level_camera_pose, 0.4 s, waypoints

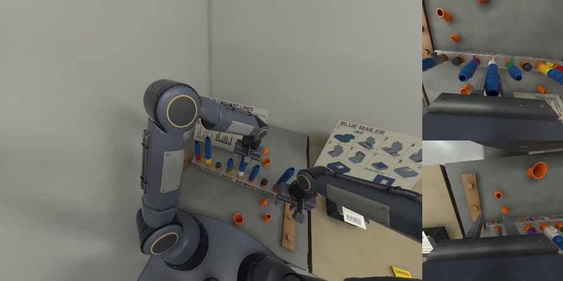R 291 590 176, 0 100 0, -92 0 40, 45. L 155 564 359, 0 100 0, -92 0 40, 29. Base. Camera 742, 0 75 66, 100 0 0
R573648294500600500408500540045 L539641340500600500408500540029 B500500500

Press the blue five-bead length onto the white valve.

L539643340500600500408500540042
